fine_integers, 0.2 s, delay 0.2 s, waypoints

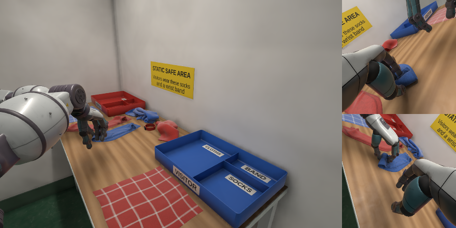R 512 -136 90, 0 0 -100, 75 66 0, 44, tips 21 26 153, 30 90 155, 6 90 154. L 570 58 27, 22 -17 -96, -77 58 -27, 26, tips 21 -34 153, 30 -82 154, 6 -80 155. Base. Camera 382 -884 477, 54 76 -36, 82 -57 1
51230,-13594,8973,-12920,-28620,4,4411,2144,2569,15328,2979,9012,15476,591,9029,15431,56963,5764,2748,-13334,26853,-3738,2615,2127,-3419,15303,2984,-8155,15434,595,-7993,15484,0,0,0

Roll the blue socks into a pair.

51220,-13589,8990,-13115,-28526,-50,4480,2154,2526,15335,3008,9036,15432,594,9033,15428,57187,5551,2503,-13371,26887,-3650,1391,2129,-3999,15306,2982,-7521,15441,592,-7176,15435,18,15,-2
